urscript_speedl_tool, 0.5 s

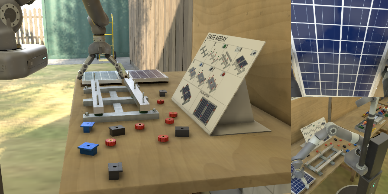R -228 316 1676, 0 100 0, 99 0 17, 152, tips 0 -104 169, 30 102 170, 0 102 170, -30 102 170. Base. Camera 348, 0 25 97, 100 1 0

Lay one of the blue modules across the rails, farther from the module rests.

speedl(in_tool([-0.108, 0.010, -0.148, 0.00, 0.00, -0.32]), a=5)
rq_move(0)
set_thumb([0.000, 0.000, 0.000])
set_index([0.000, 0.000, 0.000])
set_middle([0.000, 0.000, 0.000])
set_ring([0.000, 0.000, 0.000])
set_base([0.000, 0.000, 0.000])
